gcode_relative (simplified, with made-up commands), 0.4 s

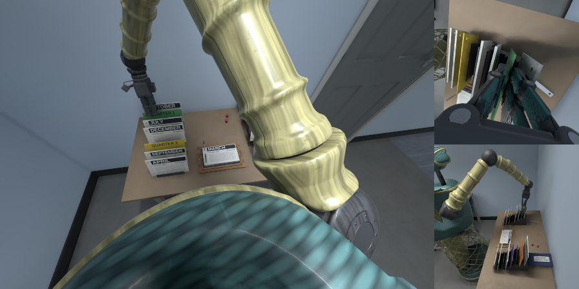R 772 -43 973, -23 9 -97, 91 -34 -24, 13. Base. Head -30 54. Camera 113 -37 1476, 51 -29 -81, -50 -87 0

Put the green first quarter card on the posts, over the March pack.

G91 G1 X0.3 Y-0.4 Z-0.1 A0.0 B0.0 C0.0 S0.0
